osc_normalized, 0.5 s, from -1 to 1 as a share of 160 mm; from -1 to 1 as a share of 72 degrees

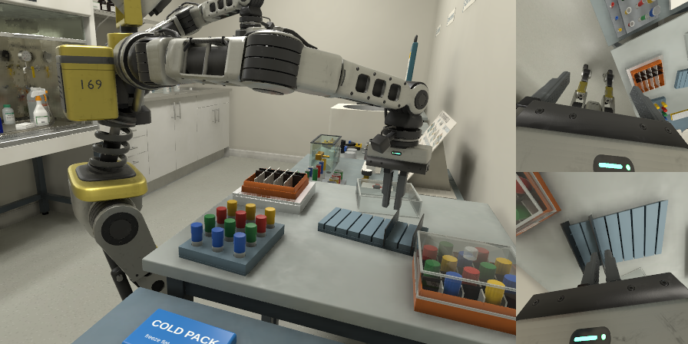R 418 -538 80, 0 0 -100, -45 89 0, 12. L 402 26 326, 0 0 -100, 0 -100 0, 110. Base. Camera -175 -983 337, 50 82 -28, 86 -51 3

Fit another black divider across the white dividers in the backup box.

[0.003, -0.041, -0.053, 0.001, 0.000, 0.004, 0.79, 0.000, 0.000, 0.000, 0.000, 0.000, 0.000, -1.00, 0.000, 0.000, 0.000]
